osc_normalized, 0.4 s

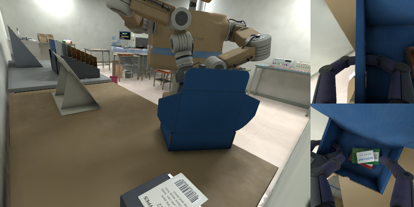R 434 -89 138, 35 22 -91, 36 -93 -9, 73, tips 0 -45 146, 0 44 146. L 435 54 9, 57 6 -82, 4 -100 -4, 4, tips 0 12 129, 0 -9 130. Base. Camera 928 -316 352, -91 16 -38, 14 99 8

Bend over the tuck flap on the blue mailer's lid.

[0.030, -0.003, 0.365, 0.315, 0.208, -0.643, -0.16, 0.000, 0.000, 0.000, 0.000, 0.000, 0.000, 0.000, 0.000, 0.000, 0.000, 0.000, 0.000, 1.00, 0.000, -0.006, -0.009, 0.000, 0.012, -0.012, 0.000, 0.000, 0.000]
